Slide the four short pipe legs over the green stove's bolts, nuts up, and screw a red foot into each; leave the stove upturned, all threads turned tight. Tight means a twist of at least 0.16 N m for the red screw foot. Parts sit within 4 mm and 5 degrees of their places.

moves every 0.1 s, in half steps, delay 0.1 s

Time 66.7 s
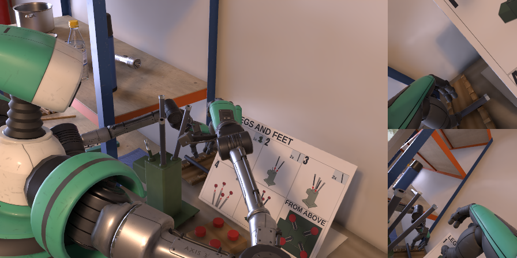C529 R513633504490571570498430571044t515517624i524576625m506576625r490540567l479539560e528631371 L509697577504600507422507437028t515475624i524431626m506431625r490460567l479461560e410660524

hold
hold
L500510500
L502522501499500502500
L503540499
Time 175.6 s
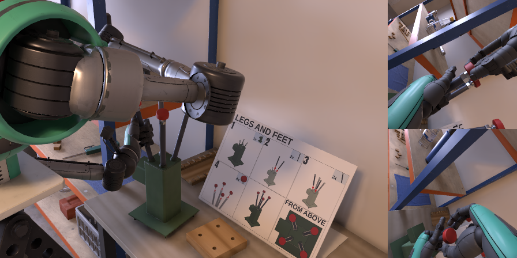C529 R462622514520598500513497599037t515520624i524572625m506573625r490540565l478540558e509576427 L479639521582478553552490415000t562402578i523457556m505455553r488457552l472460558e376626460

hold
Rl501499501
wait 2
R501494498 Li500499499m500499498r500500499l500500499
R499484497i499501500 Li500500514m500502515r501502515l500497511
R496466500 Li499487537m500491541r501490540l499486525
R496450505497500503500t500499500i500502500m500501500e501472513 L501500496i500463546m500464553r499465550l497476528
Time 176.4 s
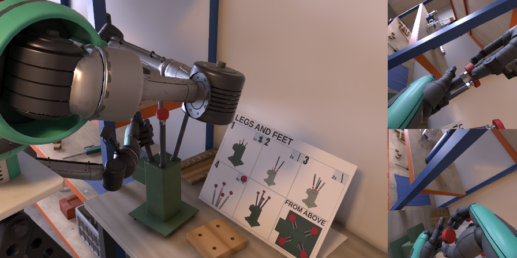C529 R462620514520598500513497599037t515520624i524573625m506573625r490540566l479539559e509575428 L479639520582479553552490415000t562402578i523459564m505459561r488460561l472459566e376626460

R508442523491500507500i500501500 Li501459532m500457540l497476519
R524444542485500511500 L504498500t502502501i501475512m500473516l498487507
R544460563481496516500 Li501492502m500488504r499491503l499493502
R559480578477492519500 Lt502502501
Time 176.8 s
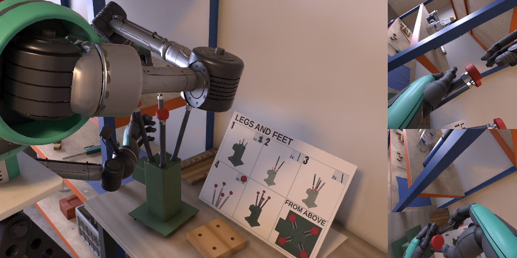C529 R464609519515599493513505599039t515520624i523574625m506574625r490540566l479539559e507569433 L479639520582480554553489416000t563403579i523420605m505420610r487424605l469434590e375626459

R565502580477490521500 L503498497t503502501
R559516573480488518500 Lt503503501r500499500
R544524552487490512500
R527522530493492508500 L503496499t502502501
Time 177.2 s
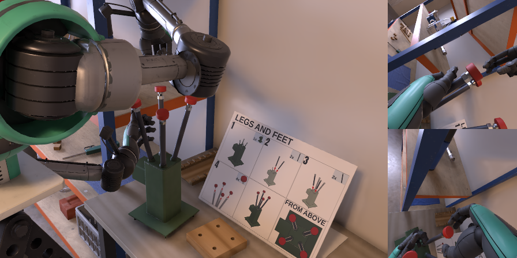C529 R474609532504598479506520598039t515520624i523574625m506574625r490540566l479539559e502567440 L479639520582480554553489416000t564404579i523420605m505416611r487422606l469432591e375626459

R513512512497496503500 L501496498t502502502
R506504502 L496496499
L488498497
L477502497
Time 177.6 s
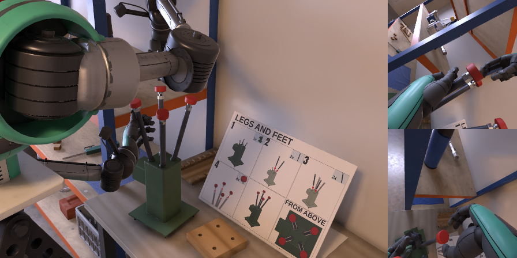C529 R477612536502597475501525597039t515520624i523574625m506574625r490540566l479539559e498567443 L478639520582480554553489416000t566406581i523420605m505416611r487421606l469431591e374626459

L464508494t499499499e467500502
L455510488
L445510482
L441512481
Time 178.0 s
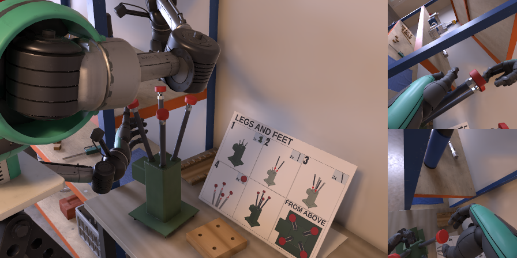C529 R477612536502597476501524597039t515520624i523574625m506574625r490540566l479539559e498567443 L471641518582481554553490416000t565405580i523420605m505416611r487421606l469431591e366626458

R500500500 L444510499500506500500
L457504521500512500500e441494534
L475500546498522499500e444492559
L492496557497530501500
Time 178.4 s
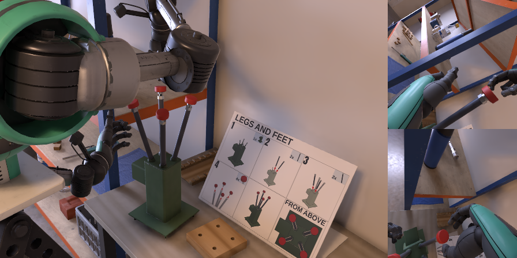C529 R477612536502597476501524597039t515520624i523574625m506574625r490540566l479539559e498567443 L461643518584481551550490414000t565405580i523420605m505416611r487421606l469431591e357625460

L503494557497538503500
L507496548497540503500
L508496544497542503500
L511498541495542502500
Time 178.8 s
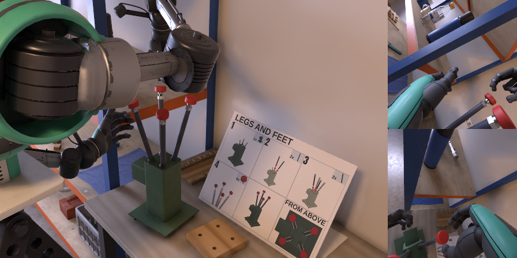C529 R477612537502597476501524597039t515520624i523574625m506574625r490540566l479539559e498567443 L462642529595483527525488404000t565405580i523420605m505416611r487421606l469431591e346621478

L513496542495542502500
L517500539497542503500
L521500539497542503500
L525502534497542503500
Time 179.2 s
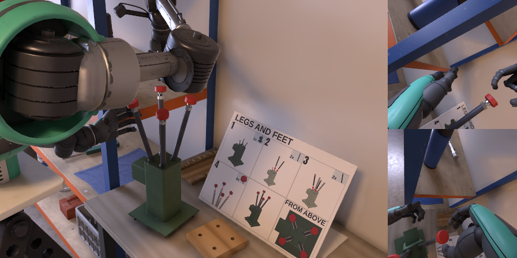C529 R477612536502597476501524597039t515520624i523574625m506574625r490540566l479539559e498567443 L465642535599485498496485401000t565405580i523420605m505416611r487421606l469431591e343614494

L528502522497542503500
L529504509497542503500
L527504498497540503500
L522506489497536503500
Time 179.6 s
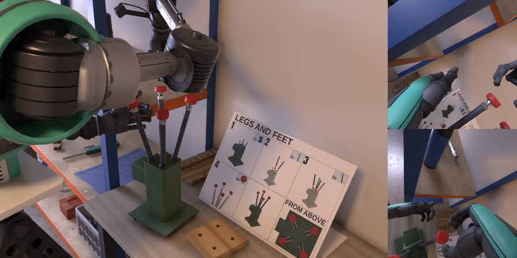C529 R477612537502597476501524597039t515520624i523574625m506574625r490540566l479539559e498567443 L471642538594485471468482407000t565405580i523420605m505416611r487421606l469431591e349605510

L514504486497528503500
L509502489499520502500
L505500493499510502500
L501500496
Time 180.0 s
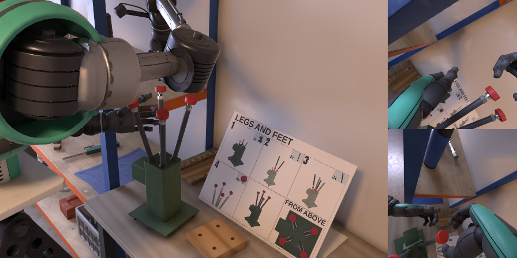C529 R477612537502597476501524597039t515520624i523574625m506574625r490540566l479539559e498567443 L473643535588486455453481414000t565405580i523420605m505416611r487421606l469431591e353601515

hold
hold
hold
L507498494
L514496486503502499500
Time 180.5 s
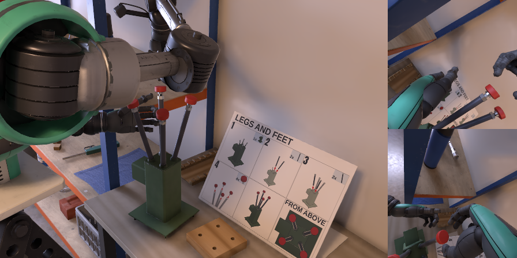C529 R477612537502597476501524597039t515520624i523574625m506574625r490540566l479539559e498567443 L473643535588487454452480414000t565405580i523420605m505416611r487421606l469431591e353601515

L527492476
L535492471504500500500
L542490465
L543490463
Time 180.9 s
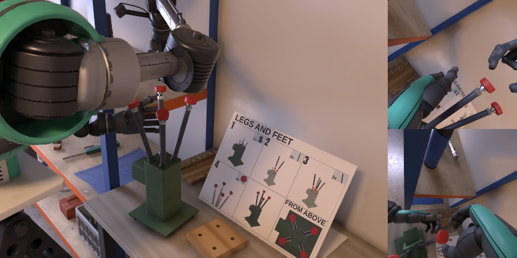C529 R477612537502597476501524597039t515520624i523574625m506574625r490540566l479539559e498567443 L480642529588487454452482414000t565405580i523420605m505416611r487421606l469431591e356604513

L538490466
L532492468
L525494471
L519494475i500508496m500509496r500508496l501507497
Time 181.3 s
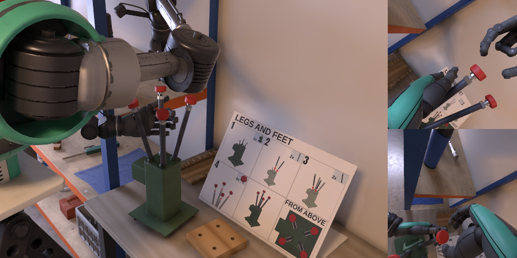C529 R477612536502597476501524597039t515520624i523574625m506574625r490540566l479539559e498567443 L487640523588487454452482414000t565405580i523420605m505416611r487421606l469431591e359607510

L511494483i499513493m500514492r501514492l501511493
L507496488i499512492m500514492r501513492l501510493
Li500511491m500512491r501511491l501508492
R501500498 Li500509491m500511490r500510490l500501499
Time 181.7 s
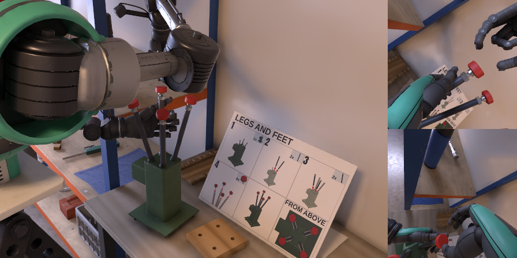C529 R477612537502597476501524597039t515520624i523574625m506574625r490540566l479539559e498567443 L488640521588487454452482414000t565404579i522433597m505431603r488436597l470443584e360608509

R502504494502500501500 Lt500500501i500508490m500509489r500509490l500498502
R502508490504500501500 Li500507490m500507489r500507489
R503514488506500502500 Li500506490m500506489r500506489
R503520488 L503500497i500501500m500507488r500506489
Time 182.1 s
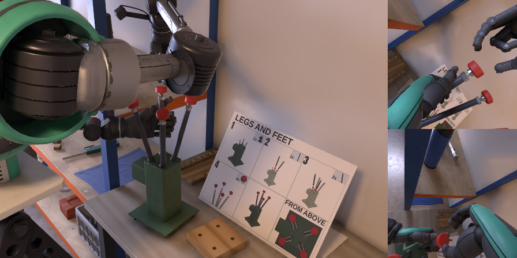C529 R478614535501598478501522598039t515520624i523574625m506574625r490540566l479539559e500569441 L488639521588487454452482414000t565404579i522445583m505444586r488448581l470442585e360609509

R503522488504500501500 Li500498502m500507488r500501498
R499522491502500501500 Li500500499m500500499r500500499l500502498
R500520494 Li500501498m500500499r500500499
R500518494 L503500497i500501498m500500498l500502498
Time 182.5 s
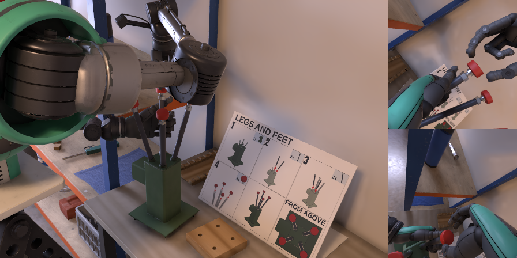C529 R478618534501598479501521598039t515520624i523574625m506574625r490540566l479539559e501572439 L488639521588487454452482414000t565403579i522445583m505449580r488450577l470443583e360609509

R501514496 Li500502497m500501497r500501498l500502498
R501510498e503498499 L504500500i500502496m500501497r500501497l500503497
Lm500501497
L505500498i500502496m500501496r500501497l500502498
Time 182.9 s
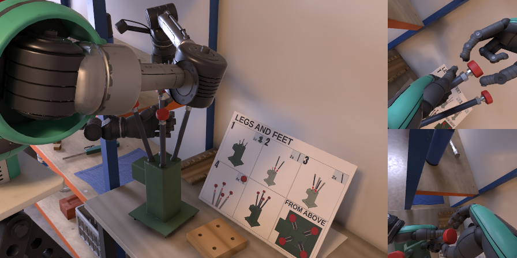C529 R478621533501598479501521598039t515520624i523574625m506574625r490540566l479539559e502572438 L489639521588486454452482414000t565403578i522446581m505451577r488452575l470446580e360609509

Lm500501496r500501497
Li500502496m500501496r500501497l500501499
Lm500501496r500501497l500501499
Li500501496m500500496r500500497
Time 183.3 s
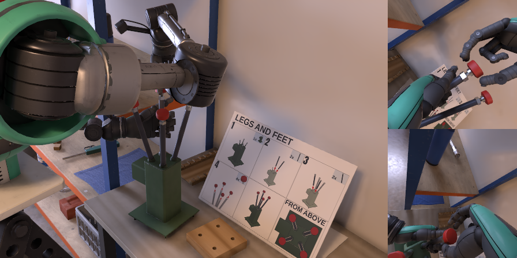C529 R478621533501598479501521598039t515520624i523574625m506574625r490540566l479539559e502572438 L489639521588486454452482414000t565403578i522449579m505453573r488453571l470448579e360609508

Li500501496m500500496r500500497l500501498
R501500498500478504500t501503500i500499500 Li500501496m500500496r500500497
R501500498499438513500t501514498i500494499m500495499r500501498l500500499e499496504 Li500501496m500500496r500500497
R503500499498408521500t500505500i500496500m500496500r499500500l500501500e487490516 L503502499i500501496m500500496r500500497l500501498
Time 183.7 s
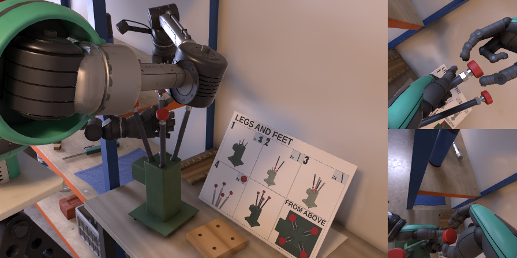C529 R478621533501598479491521597037t515521624i523573625m506574625r490540566l479539559e502572438 L489639521588486454452482414000t564403578i522450577m505454569r488454568l470448577e360609508

R504498501500400522500t500498501i500496501m500497501l500500501 Li500501496m500500496r500500497
R501498503500404522500t499496500i500497501m500497501r500500501l500500501 Li500501496m500500496r500500497
R498498499501440513500t499502499i500499500m501500500 Lm500500496r500500497l500501498
R500498496500486504500t501516496i499494498m500494498r500500498l500500498 Li500501496m500499497r500500497
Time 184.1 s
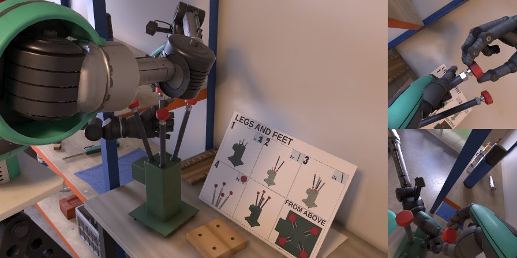C529 R478621533501598479429515569031t515522624i523568626m506569625r490540566l479539560e494570446 L489639521588486454452482414000t564403578i522453573m505454563r488454564l470450575e361609509

R505500493499540491500t503530491i499488496m500488495r500500497 Lm500499497r500500497
R503498497500580483500t505541482i498482493m499482492r500500497l501500497 Li500501496m500499497r500500497l501501498
R501498498503604477500t504538484r500500497e550492456 Li500500496m500499497
R498498499503610477500t503535485i498483494m499484493r500500497l501501497 Li500500496m500499497r500500497
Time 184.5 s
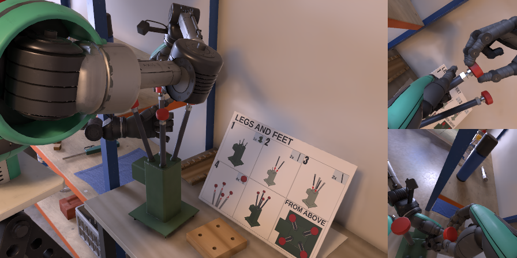C529 R478621532501598479468521592022t516529624i524566624m506567624r490540563l479539557e502571438 L489639521588486454452482414000t564403578i522455569m505453560r488454561l471451574e361609509

R500500500503612477500t503531487i498484495m500485494r500500497 Li501500496m500499497l500501498
R500500500501614477500t502524491i498489497m500489496 Lm500499497r500499497
R500500500501614477500t501511497i499495499m500495499r500501500e461480543 Li500500497m500499497
R500500500501614477500t501500500i499500500m499500500r500500502l500499501 Li500500497m500499497r500499498l500501498
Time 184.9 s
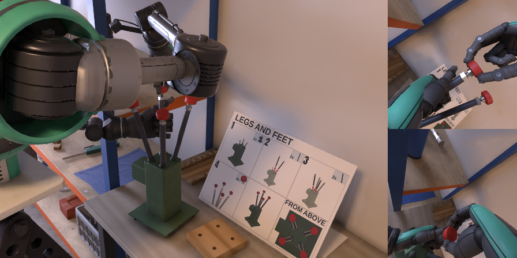C529 R478621532500598479535520591023t515529624i524566625m507567624r490540560l479540555e502568439 L489639521588486454452482414000t565403578i523455566m505454558r488454559l471452573e361609509

R500498500501584481500t500499500i500501500m499501500 Li500500497m500499497r500499498
R501500498500542489500t500499500i500502500 Li500500497m500499497
R501500498t500499500i500502500m500502500 Li500500497m500499497r499499497l500501498
Rt501498500i500503500m500503500 Li500499497
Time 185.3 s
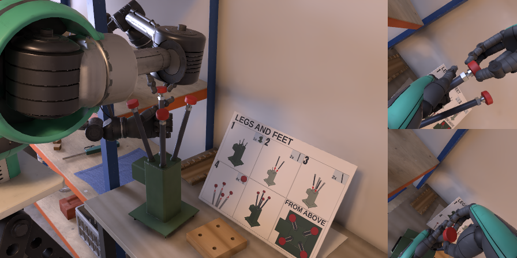C529 R478621533501598479575513564028t515525624i524568625m505568625r490540562l479539556e493566447 L489639521587485454452482414000t565403578i522456563m505454557r488454558l471453571e361609509

Rm500502500 Li500499497m500499497
Ri500500499m500500499 Li500499497r500499497l500501498
Ri500499500 Li500499497m500499497
R496498499i500499500m500499500 Li500499497
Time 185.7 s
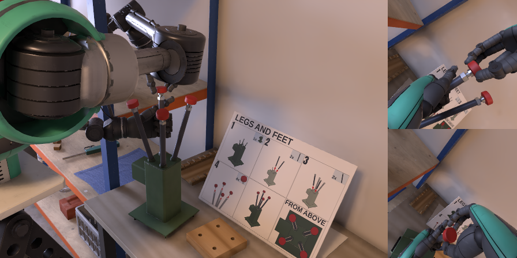C529 R478621533501598479575513565031t516524624i524570624m506570624r490540562l479539556e493566447 L490639521587485454451482414000t565403578i522456560m505455556r487455557l471455570e361608509

Lm500499497r500499497l500501498
Li501499497
Rt500498500l500500501
Ri500501500 Ll500500498
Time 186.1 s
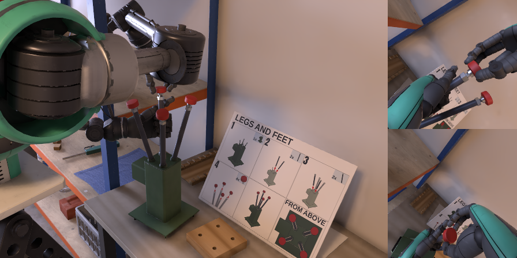C529 R478621533501598479575513565031t516523624i524569625m506570624r490540562l479539556e492566447 L490639521587485453451482415000t565403578i523456558m505455555r488455556l471456568e362608509

Lr500499497
R499498497501486503500m500501500r500500502l500500502 Ll500500498
R499498497499446513500t499500500i500501500
R499498497498406521500m501502501r500500502e559502450
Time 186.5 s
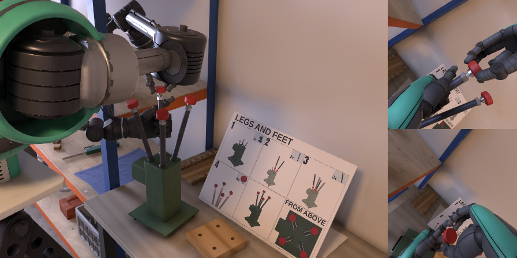C529 R478621533501598479565516575033t516522624i524570625m506570624r490540564l478539558e495566445 L490639521587484453451482415000t565403578i523456558m505455554r488455555l471456567e362608509

R501498496498386525500i500501501r500500502l501500501 Lm500498498l500500498
R501498496500382526500
R499498497501386524500l500500501e516510481 L494502498502500505500
R498496499501390524500t500503500i500497500m500497500e497500503 L494502498l500500498
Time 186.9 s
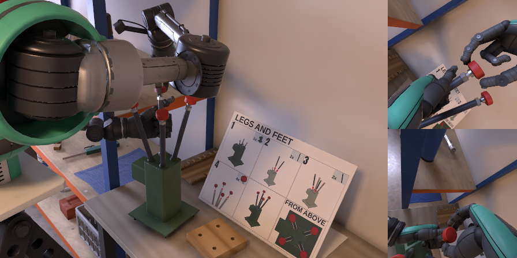C529 R478621532501598478499522598035t515521624i524571626m507572625r490540566l479539559e502568439 L490639521587485453451482415000t565403578i523456557m505455554r488455555l471457566e361609509

R499496502501392524500t500505500i500495500m500495500
R497498501499396523500m500495500
R494498498500430517500t500501500m500499500
R494496498501478507500t501513497i499492498m499495498r500500499l501500499 Ll500500498
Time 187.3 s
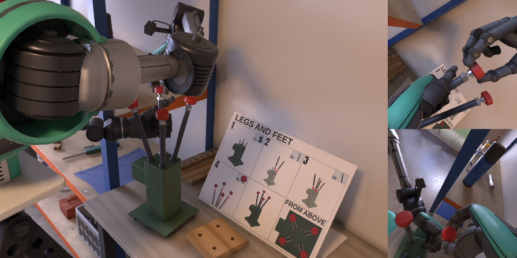C529 R478621533501598479430516569028t515524624i524567626m507567625r490540566l478539559e495568445 L490639521587484453451482415000t565403578i523456557m505455554r488455555l471457565e362608509

R497498497501534492500t502526492i498487496m499489495r500500497l501500497
R499498497500578483500t503528490i498487495m499488495
R497496497502602479500t503526491i498487496m500489496r500500497l501500497e551480458
R496496499503606477500t503523493i498488497m500491497r500500497
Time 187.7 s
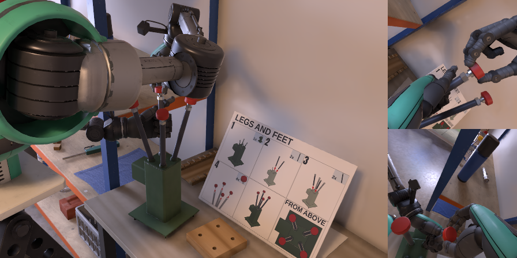C529 R478621532501598478466521592023t514527624i524566625m506565624r491540563l479539556e502568439 L490639521587485453451482415000t565403578i523456557m505455554r488456555l472457564e362608510

R496498499503606477500t503521494i498489497r500500497l500500498 Ll500500498
R496498500503610477500t503517496i498491498m500493498r500500497l500500498 Lr500499497
R496498500501614477500t501509498i499495499m500497499r500500499l500500499
R496498500502616475500t500501500i501500500m500500499r500500502l500500501
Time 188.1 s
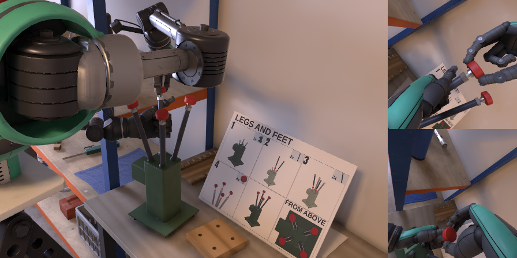C529 R478621532500598479540519589024t514526624i524565625m506565625r491540560l479539554e501563441 L490639521587484453451482415000t565403578i523456557m505455554r488456554l472458563e362608510

R496498500502592479500t501500500i500501500m500501500r500500502e441488550
R496498499501550487500t501500500i500502500m500502500
Rt502499500i500503500m500502500
R499500497498504499500t501498500i500504500m500502500
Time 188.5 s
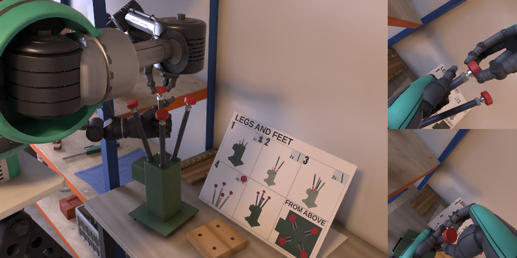C529 R477621533501598480575513565028t514524625i524568625m506568625r491540562l479539555e494561447 L489639521587484453451482415000t565403578i523456557m505455554r488456554l472458563e362608509

Rt501497499i500504500m500503500
R499498497m500502500
Rt500499500r500500502l500500502
Rm500501501r499500503
R501498496r499501503
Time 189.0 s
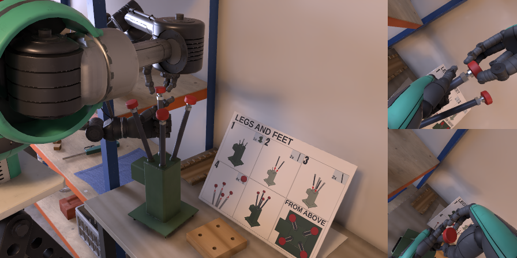C529 R477621533501598479575513565034t515521624i524571626m506570625r491539563l479539556e493561448 L489639521587484453451482415000t565403578i523456557m505455554r488456554l472458563e362608509

Ri499500500m500501500r500500502l500500502
Rr500500502
Rr500500501l500500502
Rt501500500
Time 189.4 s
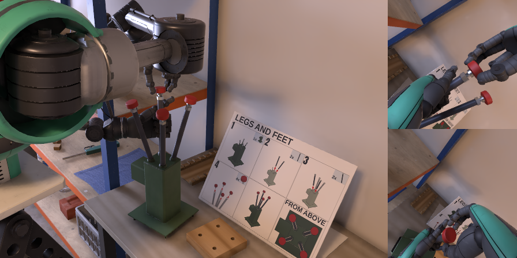C529 R478621532501598479575513564035t515521624i523572625m506571625r490540566l478539559e493561447 L489639521587484453451482415000t565403578i523456557m505455554r488456554l472458563e362608509

hold
R499498497499492502500
R499498497499458508500
R499498497500420517500
R501498496500400522500
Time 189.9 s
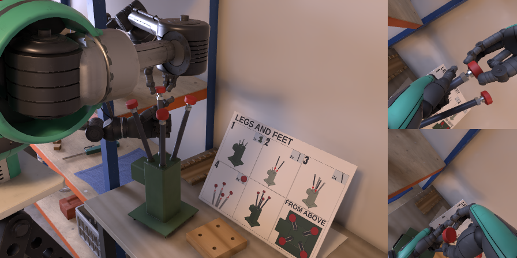C529 R478621533501598478555518582035t515521624i523572625m506572625r490540566l478539559e498562444 L489639521587484453451482415000t565403578i523456557m505455554r488456554l472458563e362608509

R501498496499394523500e543512457
R501498498499392523500
R498496499501392524500
R498496499501394524500
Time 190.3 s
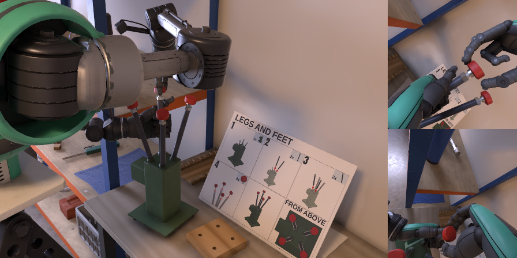C529 R478621532501597478483522596035t515521624i523572625m506572625r490540566l478539559e504566438 L489639521587484453451482415000t565403578i523456557m505455554r488456554l472458563e361608509

R501498498502396522500t500503500i500497500m500498500
R499500497501412520500t500505500i500495500m500496500
R498500499500428515500m500496500
R498498499499438513500t499500500i500499500m500501500
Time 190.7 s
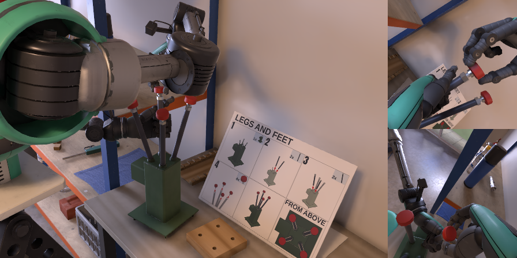C529 R478621532501598479432516571029t515525624i524569626m506569625r490540566l478539559e498568443 L489639521587484453451482415000t565403578i523456557m505455554r488456554l472458563e361608509

R499498497500454511500t501511497i499494498m500496498r500501499l501500499
R495498496500480504500t502523492i499487496m500490496r500500497l501500497
R496498499500514496500t503529489i498485495m500487495e524496484
R498498499500546489500t503530488i498484495m500487495r500500497l501500497
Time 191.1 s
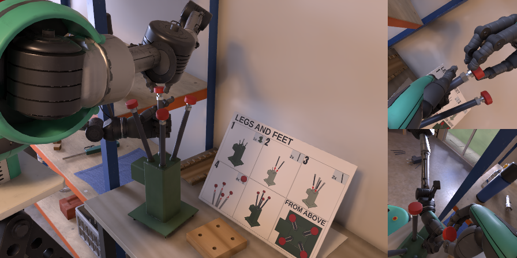C529 R477621533501598479418513555023t515528623i524567625m506566624r490540563l479539557e489566450 L489639521587484453451482415000t565403578i523456557m505455554r488456554l472458563e361608509

R499498497502566486500t503531487i498484495r500500497
R497498497502578484500t503529488i498485495m499489495r500500497l501501498
R496496499503590482500t503526490i498486496m499490496r500500497l500500498
R496498499502600479500t503521493i498489497m500492497l500500498
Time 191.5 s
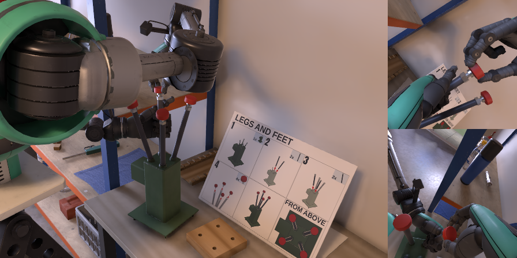C529 R478621532501598479458520588023t515528623i524567625m506566624r490540560l479540554e502566439 L489639521587485453451482415000t564403578i523456557m505455554r488456554l472458563e361608509

R496498499502604479500t502517495i499491498m500494498r500501497l500500498
R496498500502606479500t502512497i499494499m500496499l500501498 Ll500500498
R497498501501610477500t502510497m500497499
R497498501501614477500t502508498i499496499m500498499
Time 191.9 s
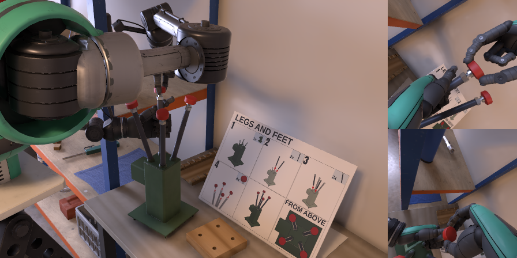C529 R477621532500598479520520596024t514527624i524567625m506566624r491541557l479540552e504562438 L489639521587484453451482415000t564403578i523456557m505455554r488456554l472458562e361608510

R498498499502616475500t501504500i500498500m500499500
R498498499502612475500t500501500i500501500m500501500r500500501l500499501e414516563
R498498499499576482500t501500500i500502500
R497498497497534490500t501500500i500502500m500502500
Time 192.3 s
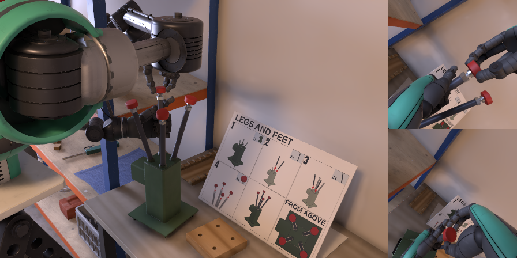C529 R477621533500598480583511554027t513526624i524568625m506568624r491541558l479540552e492561448 L489639521587484453451482415000t564403578i523456557m505455554r488456554l472458562e362608510

Rt501498500i500503500m500502500
Rt501498500m500503500
Rm500502500
R499500497500480504500t500497500r500500502l501500502
